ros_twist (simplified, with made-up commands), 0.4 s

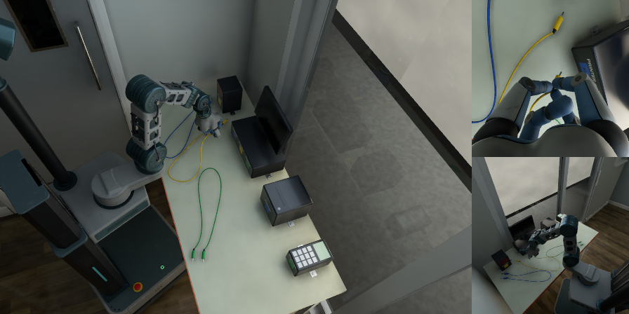R 557 -20 882, 25 -6 -97, -5 -100 5, 2, tips 0 -7 156, 18 0 156, 0 13 155, 24 0 98. Base. Camera -66 -757 2124, 41 38 -83, 74 -67 5

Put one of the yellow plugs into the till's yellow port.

twist: {linear: {x: -0.038, y: -0.081, z: -0.007}, angular: {x: -0.07, y: -0.43, z: -0.32}}
gripper: {position: 0.000}
thumb: {thumb_x: 0.000, thumb_y: 0.000, thumb_z: 0.000}
index: {index_x: 0.000, index_y: 0.000, index_z: 0.000}
middle: {middle_x: 0.000, middle_y: 0.000, middle_z: 0.000}
ring: {ring_x: 0.000, ring_y: 0.000, ring_z: 0.000}
cmd_vel: {linear: {x: 0.000, y: 0.000}, angular: {z: 0.000}}
